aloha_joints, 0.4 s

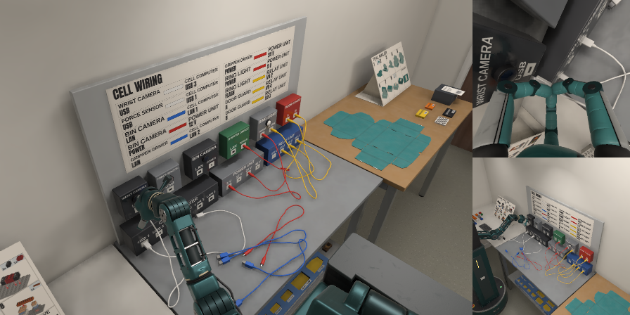R joints 106 62 70 14 -63 170, -79 -691 177, -2 -50 -87, 6 86 -50, 1, tips 0 -8 134, 8 5 140, -8 4 140. Torso joints 485. Base. Camera 258 8 976, -58 -54 -61, -69 73 1
[1.855, 1.088, 1.217, 0.238, -1.101, 2.969, 0.00, 0.000, -0.008, 0.134, 0.008, 0.005, 0.140, -0.008, 0.004, 0.140, 0.485, 0.000, 0.000, 0.000]

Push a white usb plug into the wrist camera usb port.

[1.854, 1.095, 1.211, 0.233, -1.120, 2.972, 0.00, 0.000, -0.003, 0.131, -0.007, -0.004, 0.127, 0.009, -0.005, 0.127, 0.485, 0.000, 0.000, 0.000]
